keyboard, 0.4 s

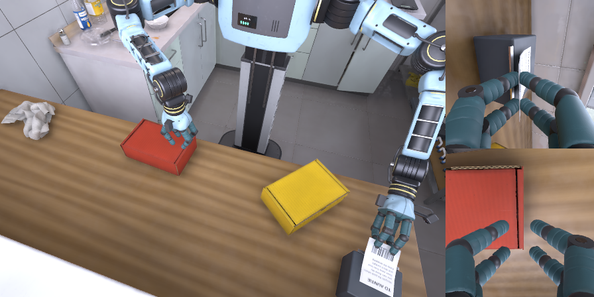R -131 594 499, 0 100 0, 92 0 -39, 23, tips 19 -20 131, 19 20 131, -19 20 131, -19 -20 131. L 426 629 176, -42 42 -80, -20 -91 -37, 0, tips 19 6 130, 19 -6 130, -19 -5 130, -19 6 130. Base. Camera 730, 1 79 62, 100 -1 0

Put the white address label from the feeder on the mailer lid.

L> a23 r44 w12
